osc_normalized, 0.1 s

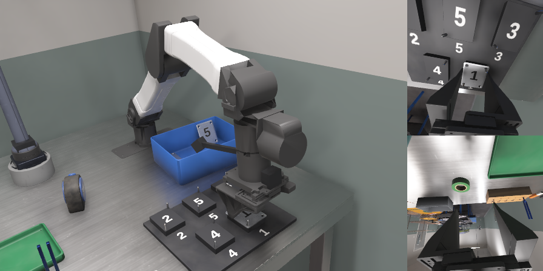R 306 -302 122, 64 4 -77, -13 99 -6, 75. L 495 252 33, 5 0 -100, 1 100 0, 50. Camera 910 -135 476, -71 54 -45, 63 77 -8

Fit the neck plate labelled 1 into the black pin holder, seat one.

[0.000, 0.000, 0.000, 0.000, 0.000, 0.000, -1.00, -0.001, 0.000, 0.000, -0.002, -0.015, 0.000, -0.06]
